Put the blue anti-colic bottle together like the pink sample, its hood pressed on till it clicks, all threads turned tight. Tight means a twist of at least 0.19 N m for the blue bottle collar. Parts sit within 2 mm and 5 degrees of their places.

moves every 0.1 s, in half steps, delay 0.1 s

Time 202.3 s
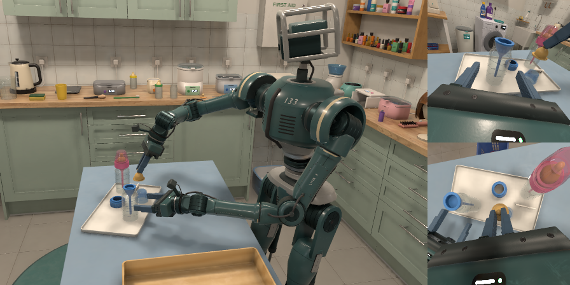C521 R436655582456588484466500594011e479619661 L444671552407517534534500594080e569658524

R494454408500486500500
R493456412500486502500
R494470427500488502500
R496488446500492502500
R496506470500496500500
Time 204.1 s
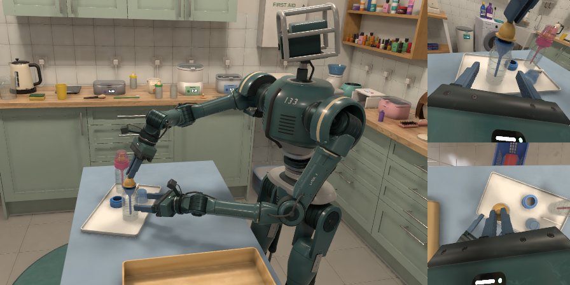C521 R434649558458588478454500589011e475618641 L444671552407517534534500594080e569658524

R500510500
hold
hold
hold
R500500500500500500517
hold
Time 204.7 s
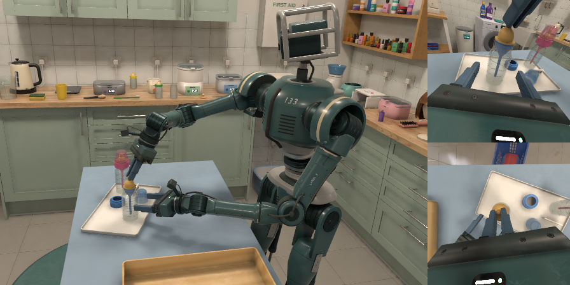C521 R434651558458588478454500589011e476619641 L444671552407517534534500594080e569658524

hold
hold
hold
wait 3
R500488500500498500500
R500474500502494498500
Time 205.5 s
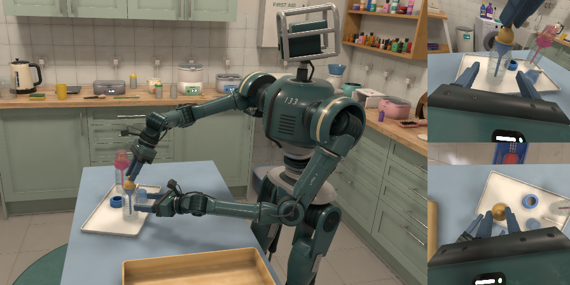C521 R434650558459588478454500589028e476618641 L444672552407517534534500594080e569658524

R500448500505488497500
R502426498507484497500
R502408498507480495500
R502406500510476494540
R496428507510474494540
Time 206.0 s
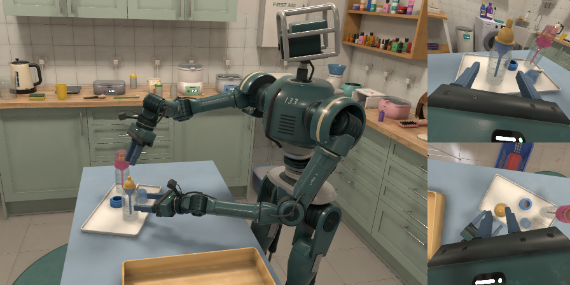C521 R435633558464591478442497582028e473611639 L444671552407517534534500594080e569658524

R491462512510472494540
R486500517512470492500
R483526521514468493500
R482554525514468493500
R479572528512468494500
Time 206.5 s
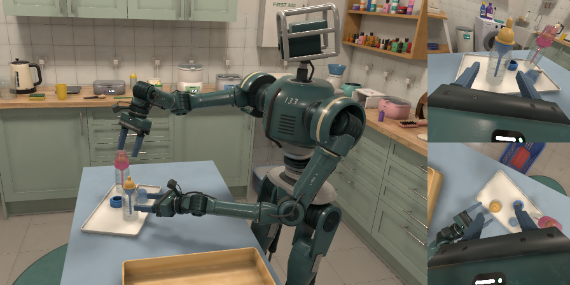C521 R431631563477595480420493560070e472605639 L444671552407517534534500594080e569658524

R476580532513466495500
R476580532514466493500
R477580530514466493500
R477582530514466493500
R476582532513466495500
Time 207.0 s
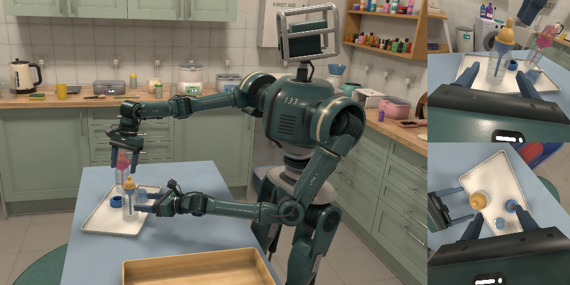C521 R425653570489598486405494532070e473610640 L444671552407517534534500594080e569658524

R476580532513468495500
R476580533514468493500
R476578532512468492500
R477572530512468494500
R480564526511472496500
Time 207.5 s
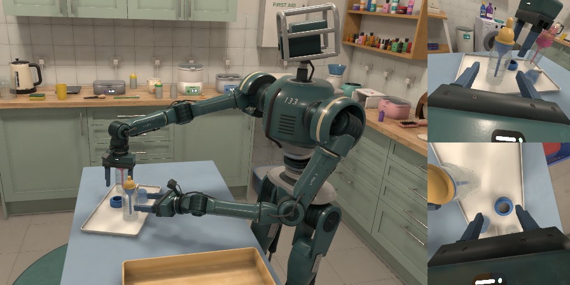C521 R419674579498600496400498502070e474614634 L444672552407517534534500594080e569658524

R485546519509480498500
R491528512504488499500
R495512505502494500500
hold
hold
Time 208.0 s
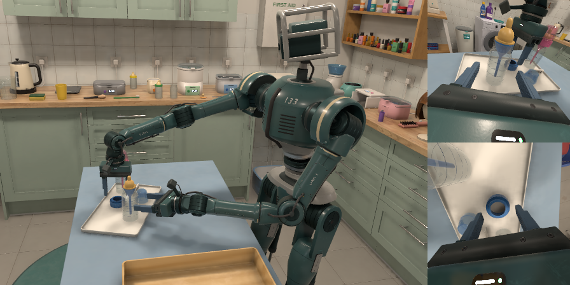C521 R417681581500600500400500491070e475615629 L444671552407517534534500594080e569658524

hold
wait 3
R502510500
R502520500
R502534498
R502540498
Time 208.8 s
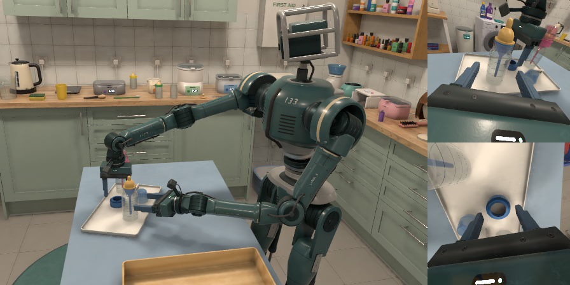C521 R417683581500600500400500491070e475616628 L444671552407517534534500594080e569658524

R502534500
R500522500500500500483
R500512500
hold
hold
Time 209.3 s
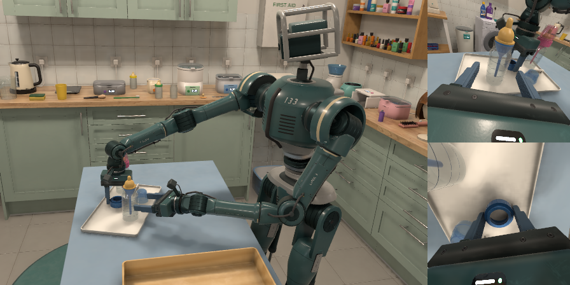C521 R417690581500600500400500492056e477618625 L444671552407517534534500594080e569658524

R500488500500496500500 L493504505
R500472500500494500500 L481508510
R498442500500488500500 L465510517500502500500
R500418500500484500500 L455512516e447468506
R498400500500480500500 L452512514e451474534
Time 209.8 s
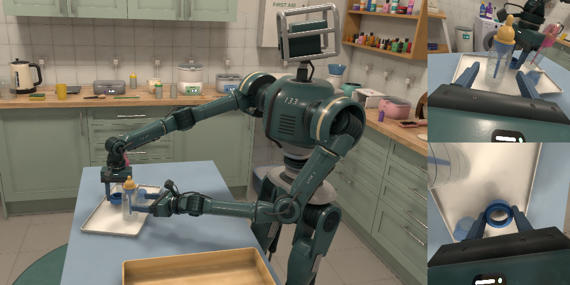C521 R417681581500600500401500485056e474614630 L439673554408517534535500594080e561653523

R502394498500478498500 L460510515e459480552
R506398493500478498500 L469506511
R509410486500480500500 L480506508500500500471
R512436482500482500500 L489504504
R512456484500482498500 L495502503
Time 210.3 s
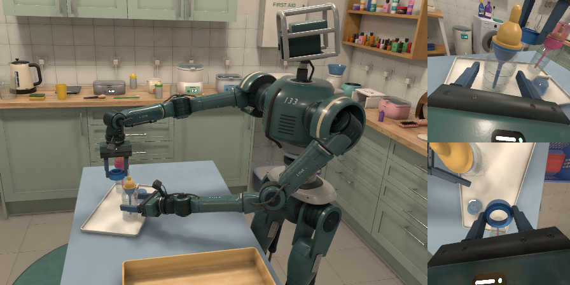C521 R419656579499600500406499467056e472605633 L430675557408517534535500594074e554649533

R515462481500476498500
R519458471500468500500
R527458463500464500500
R530458458500462500500
R533460456500462500500 L500500498500500500493
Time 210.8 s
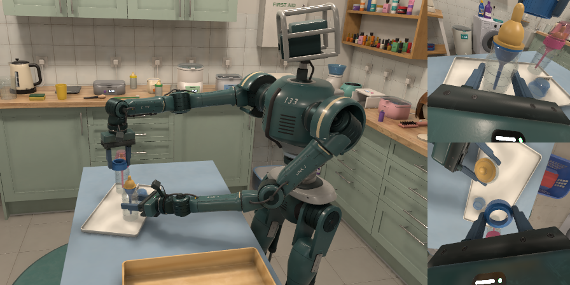C521 R424645572500600500418500443056e471600630 L430675558408517534535500594057e554649534

R533460454500460500500
R533464454500460500500 L500500500
R533466456500462500500
R529482463500462500500 L500500500500500500504
R521498472500462500500
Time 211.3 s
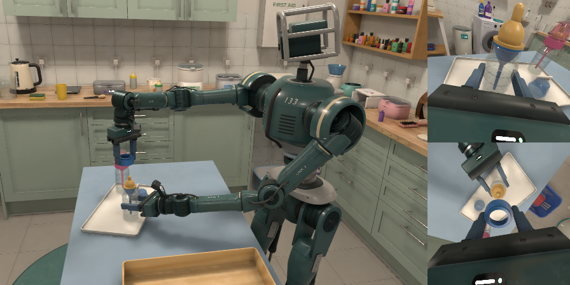C521 R432636561500600500443500418056e472596623 L430675557408517534535500594057e554649534

R512522482500462498500
R506538491500464500500
R500542498500470500500
R500538500500478500500
R500542500500488500500
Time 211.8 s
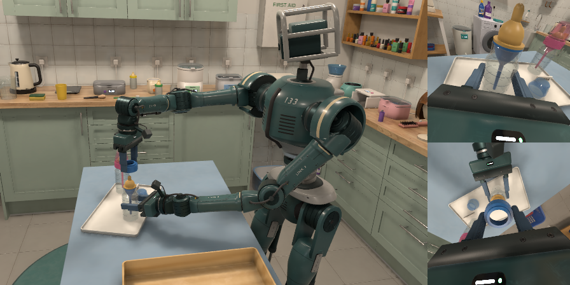C521 R434643558500600500471500404056e472599622 L430675557408517534535500594057e554649534

R500546500e504530501
R500544502
R500534500500496500500
R500518500500468500500
R500506500500440500500
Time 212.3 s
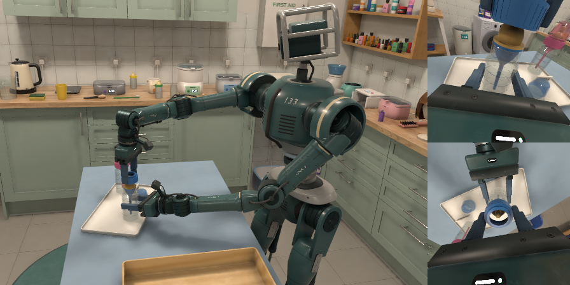C521 R435653558500600500478500403056e473604622 L430675557408517534535500594057e554649534

R500500500500424502500
R500498500500422502500
R500498500500422500500
R498500500500426500500
R500500500500454500500
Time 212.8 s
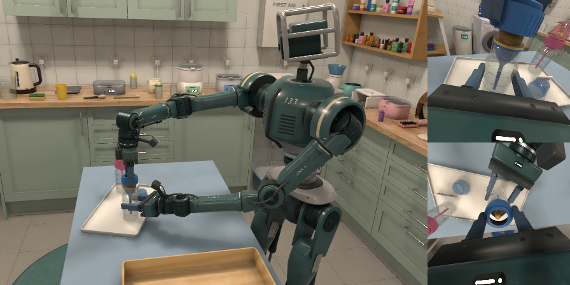C521 R435653558500600499544500410056e473603623 L430675557408517534535500594057e554649534

R500500500502482500500
hold
hold
hold
hold
hold
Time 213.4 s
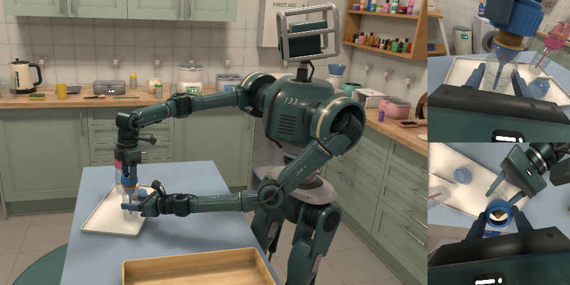C521 R434653558500600500556500417056e473603623 L430675557408517534535500594057e554649534

R502508502
R502516502
R501520504
R500520502
R500518500
R500518500
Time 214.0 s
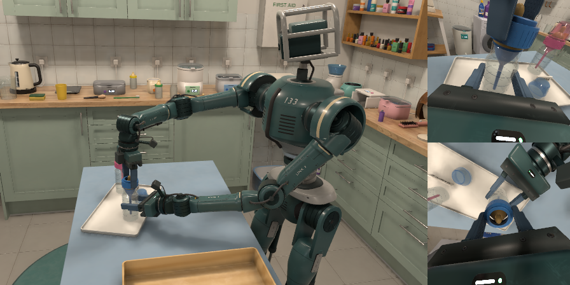C521 R435657558500600500556500417056e473605623 L430675557408517534535500594057e554649534

R500516500
R500514500
R500508500
hold
hold
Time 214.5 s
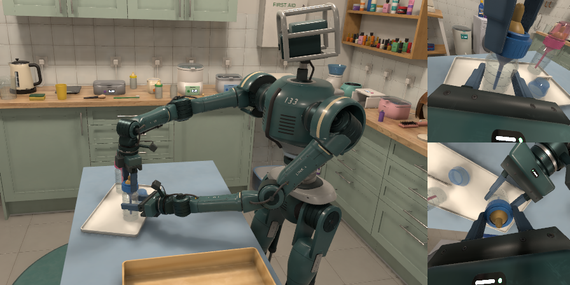C521 R435660558500600500556500417056e473606623 L430675557408517534535500594057e554649534

R500504500498546500500
R500506500498594500500
R500506500500616498500
R500506500500616498500
R502506500498616498500
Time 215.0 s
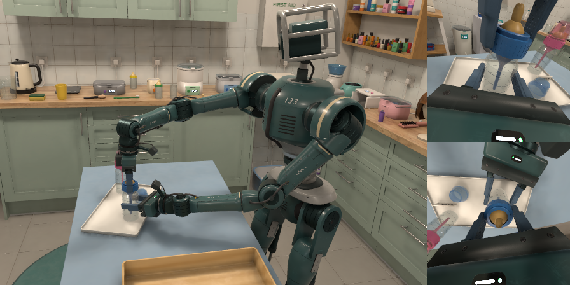C521 R435660558500600500497500400056e474607623 L430675557408517534535500594057e554649534

R502506500498616500500e502516500
R500506500500616500500
R500506500500616498500
R500506500498618498500
R500506500498618500500
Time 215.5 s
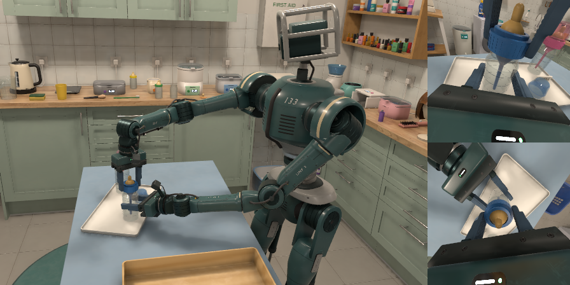C521 R435660558500600500412500452056e474609622 L430675557408517534535500594057e554649533

R502506500500618500500
R502506500500616498500
R500506500500618498500e507516495
R500506500500618500500
R502506500500618500500
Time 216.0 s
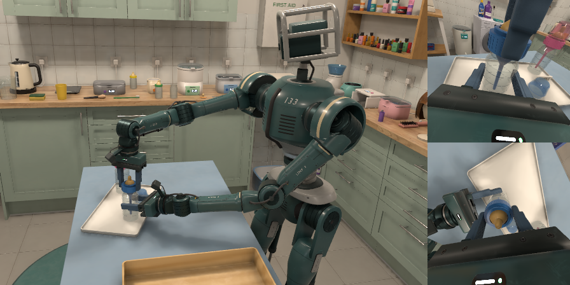C521 R435660558500600500415500552056e475612621 L430675557408517534535500594057e554649534

R502506500498616498500
R500506500498616498500
R500506500500616498500
R502506500500618500500
R502506500498618500500e507522495
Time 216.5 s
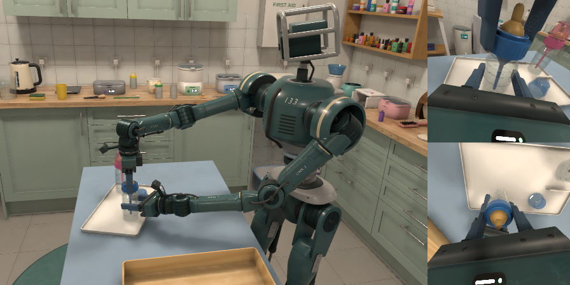C521 R435660558500600500501500600056e476614621 L430675557408517534535500594057e554649534

R500506500498618498500
R500506500498616498500
R500506500500616500500
R502506500500616500500
R500506500498616498500
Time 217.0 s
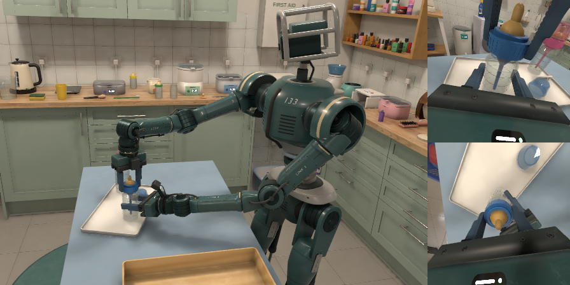C521 R435661558500600500587500549056e478618619 L430675557408517534535500594057e554649534

R500506500498610498500
R500506500500572500500
R502506500500528500500
hold
hold
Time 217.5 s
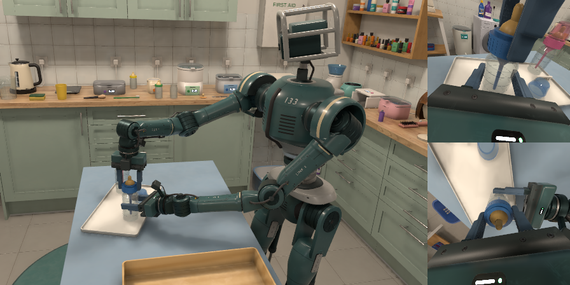C521 R435661558500600499599500488056e479620618 L430675557408517534535500594057e554649534

R500506500500500498514
hold
hold
R500498500
R500498500500494502500
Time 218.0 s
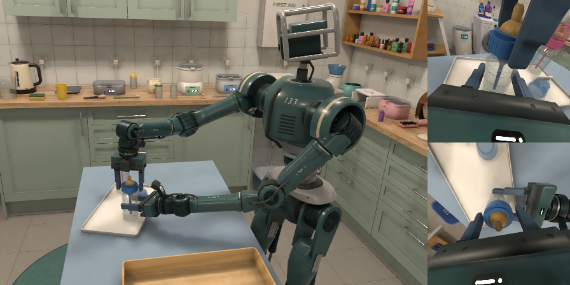C521 R435662558501600500599499488070e479620618 L430675557408517534535500594057e554649534

R500498500500454502500
R500500500500412500500
R500500500500390500500
R500500500502386500500
R500500500500384500500
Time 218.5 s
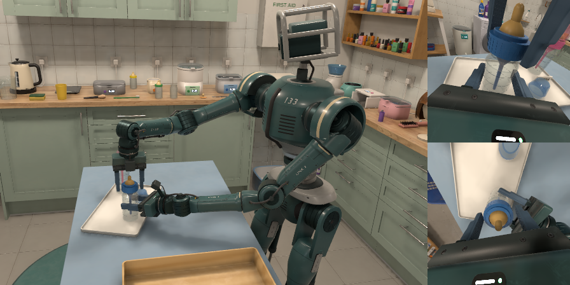C521 R435661558500600500587500549070e477617619 L430675557408517534535500594057e554649534

R500500500500384500500e497494503
R500500502500386502500
R500500500500386502500
R500498500500384500500
R500500500500384500500
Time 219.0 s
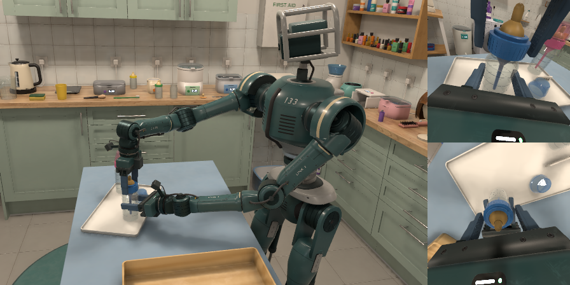C521 R435661558500600500501500600070e476614621 L430675557408517534535500594057e554649534

R500500500500386500500
R500500500500386500500
R500500500500384502500
R500500500500384502500
R500498500500384500500
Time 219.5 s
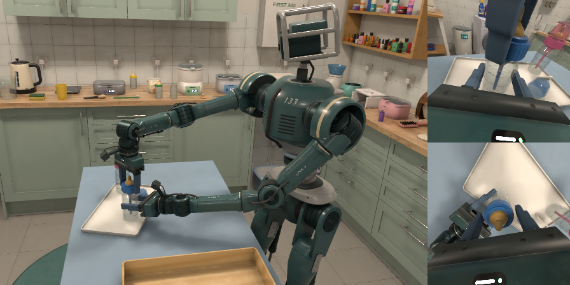C521 R435661558500600499414500551070e475611622 L430675557408517534535500594057e554649534

R500500500500386500500
R500500500500386500500
R500500500500384500500
R498500500500384502500e500498502
R500500500500384502500
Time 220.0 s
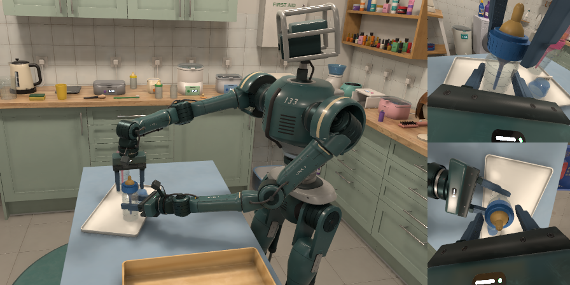C521 R435661558500600500412500452070e474609623 L430675557408517534535500594057e554649534

R500500500502386500500
R500500500502384500500
R500500500500384500500
R500500500500384500500
R500500500500386500500
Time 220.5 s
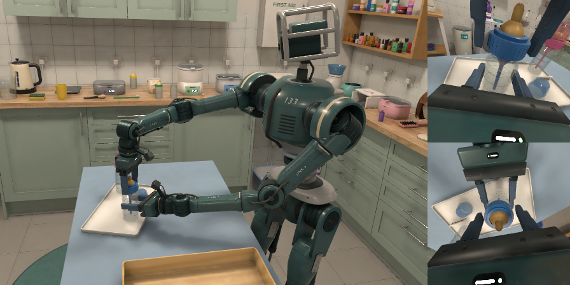C521 R435661558500600500498500400070e474607623 L430675557408517534535500594057e554649534

R500500500500394500500
R500498500500430500500
hold
R500500500
R500500500500500500482
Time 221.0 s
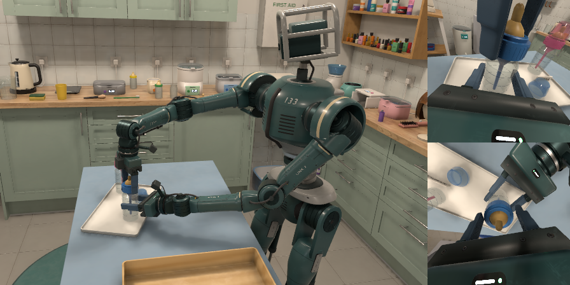C521 R435661558500600500556500417070e473606623 L430675557408517534535500594057e554649534

hold
R500502500
hold
hold
R500502500500502500495
hold
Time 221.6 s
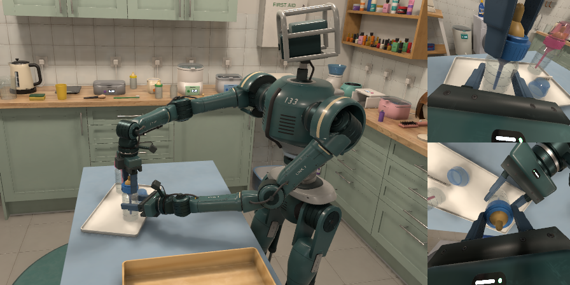C521 R435661558500600500556500417056e473606623 L430675557408517534535500594057e554649534

hold
R500502500500546500500
R500502500500590500500
R500502500500612500500
R500502500500614500500e503514497
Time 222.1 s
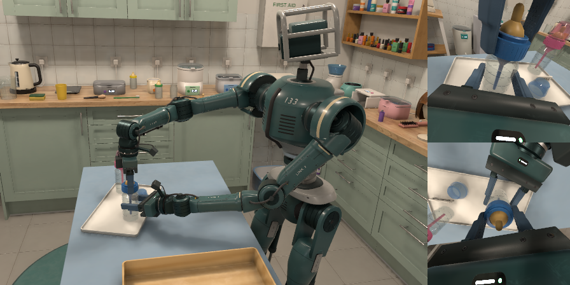C521 R435661558500600500508500400056e473607623 L430675557408517534535500594057e554649534

R500502500500614500500
R500502500500614500500
R500502500498614500500
R500502500498614500500
R500502500498612498500
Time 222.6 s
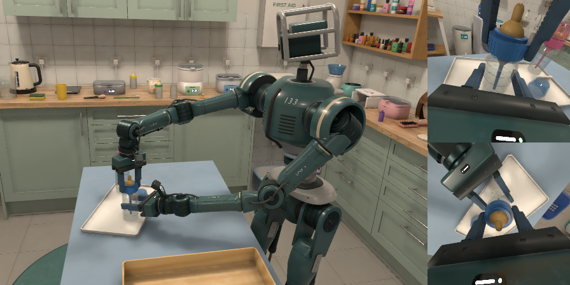C521 R435661558500600500418500442056e474609623 L430675557408517534535500594057e554649534

R500502500500612498500
R500502500500614498500
R502502500500614500500
R502502500500614500500e505516497
R502502500498614498500
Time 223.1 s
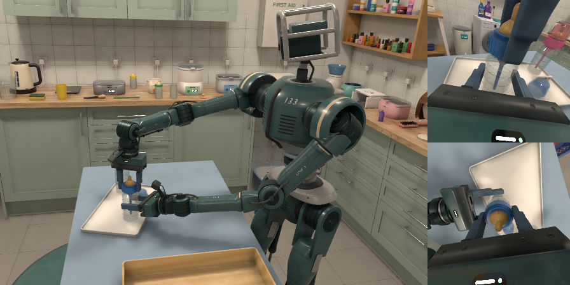C521 R435662558499600500408500540056e475612622 L430675557408517534535500594057e554649534

R500502500498614498500
R502502500498614498500
R502502500500614498500
R502502498498614498500
R502502498498614500500
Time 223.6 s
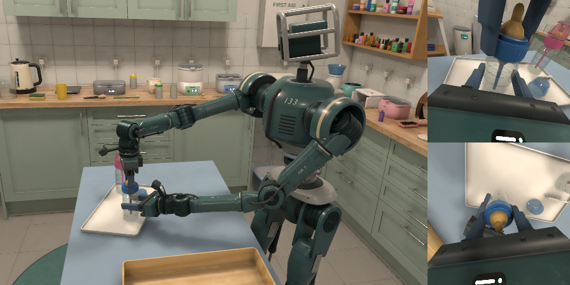C521 R434662558500600500487500599056e476614621 L430675557408517534535500594057e554649533

R502502498498612500500
R500502498498614498500e508516492 L498500500500498498500
R500502498498616498500
R500502500500618500500
R500502500500610500496
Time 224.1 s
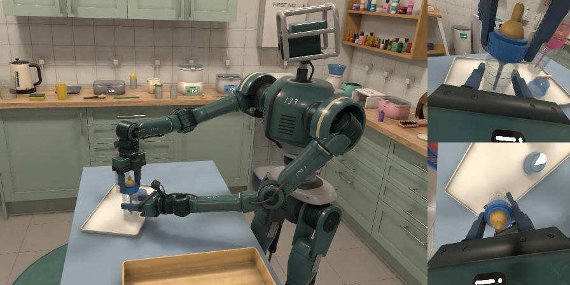C521 R435662558501600500577499564056e477617619 L430675557408518535535500594057e554649533

R498502500498572502500
R498500500500532500494
R498500502500508500500
hold
hold
R500500500500536500500
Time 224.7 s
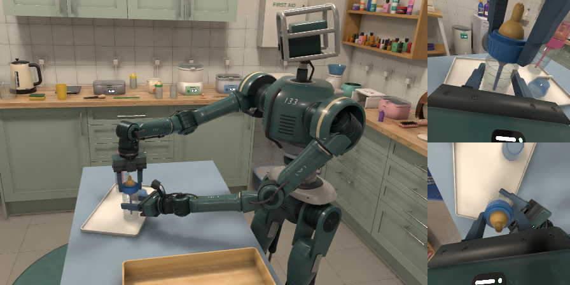C521 R435662558501600500593500537056e478618619 L430675557408518535535500594056e554649533

R500500500500566500500
R500500498500554502500 L500500500
hold
hold
hold
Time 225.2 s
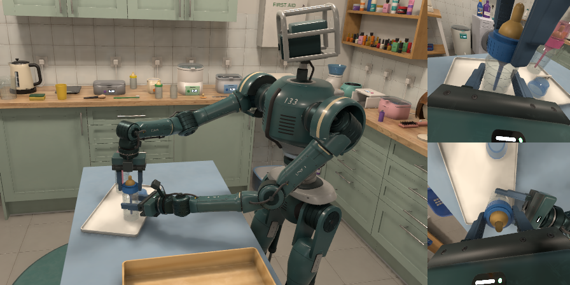C521 R435662558500600500600500507057e478619618 L430675557408517535536500593056e554649533

hold
R498502500500502500512
hold
R500500500
hold
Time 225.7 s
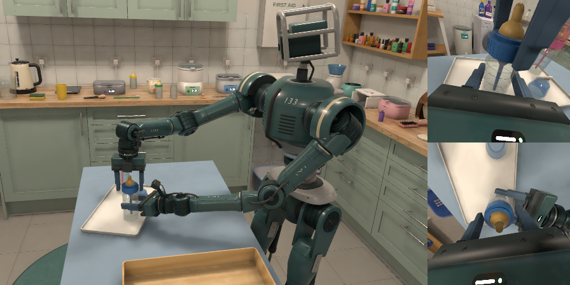C521 R435662558501600500600499506068e478619618 L430675557408517534534500594056e554649533

hold
hold
R500490500500496502500
R500476500502490502500
R498454500503480505500
R498436500503472505500
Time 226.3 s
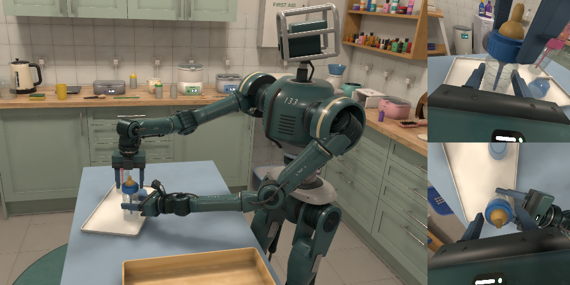C521 R434657558498600501599501513068e477617619 L430675557408517534534500594056e554649533

R499426504505466505500
R500428508505464507500e483458511
R500446516505466507500e484464525
R503468523505470505500e486470536
R502484525505472503500e488474536
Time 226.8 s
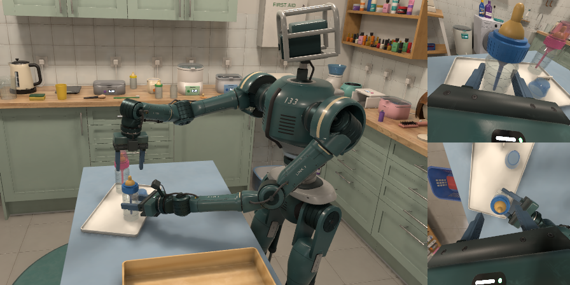C521 R435642561492600504590506542068e474608623 L430675557408517534534500594056e554649533

R502492525505470505500e489480539
R504498530505464505500
R506504536505462505500
R507508541505462507500
R508512545505462507500
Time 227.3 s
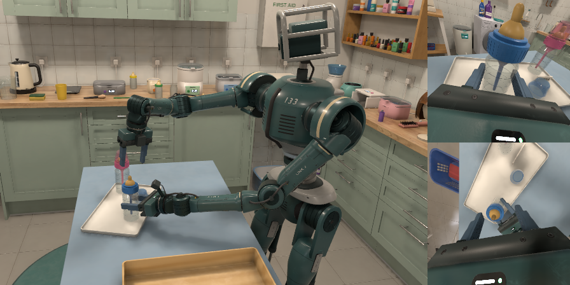C521 R436641569486599504574508566068e472606632 L430675557408517534534500594056e554649533

R508514547506460508500
R506514546507462506500
R506516545505462505500
R507518543505462507500
R506522538506460508500
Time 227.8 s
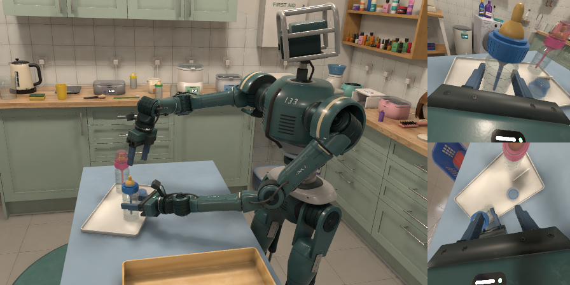C521 R438646582477597502543508590068e473608651 L430675557408517534534500594056e554649533

R505522532506462508500
R504522526505466505500
R503522521503472505500
R502526519503476505500
R504536519503476505500
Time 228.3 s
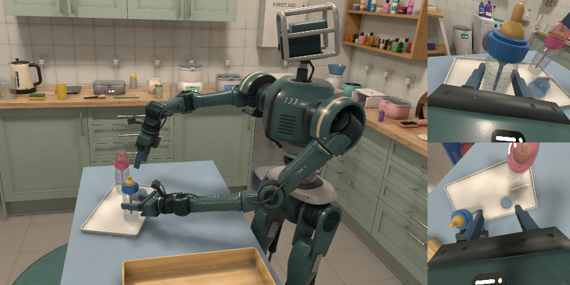C521 R438652588471596499515506599068e476609661 L430675557408517534534500594056e554649533

R504558517505472505500
R501576513505466505500
R501584506505464505500
R500580502505468507500
R500560500503476505500
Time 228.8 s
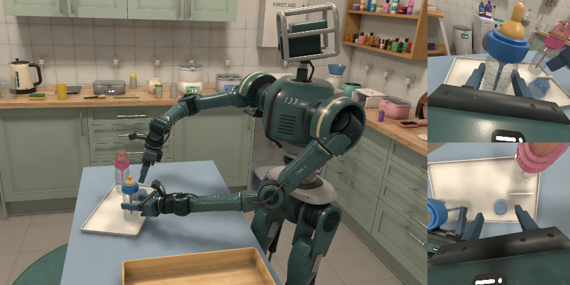C521 R439670591467594494486501599068e480614666 L430675557408517534534500594056e554649533

R500538500502484502500
R500518500
R500506500500498502500
hold
hold
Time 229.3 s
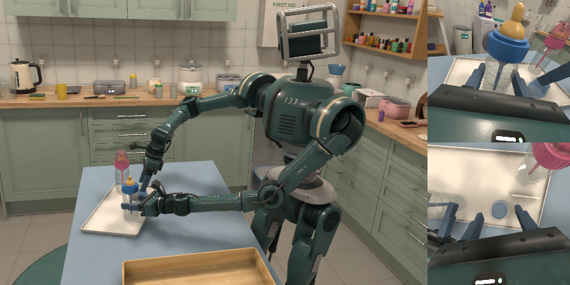C521 R439676591466594492478500598068e481616667 L430675557408517534534500594056e554649533

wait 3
R498512500
R498528500
R500548500
R500558500
R500550500
